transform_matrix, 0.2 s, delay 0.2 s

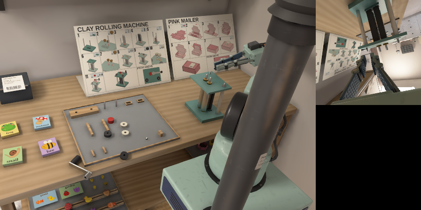R 500 -327 193, 28 89 -35, -95 30 0, 16. Base. Camera -280 430 698, 70 -43 -57, -47 -88 9
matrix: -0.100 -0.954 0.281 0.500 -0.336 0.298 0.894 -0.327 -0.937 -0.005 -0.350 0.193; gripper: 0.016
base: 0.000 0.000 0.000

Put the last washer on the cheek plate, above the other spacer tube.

matrix: -0.100 -0.954 0.281 0.504 -0.336 0.298 0.894 -0.316 -0.937 -0.005 -0.350 0.192; gripper: 0.012
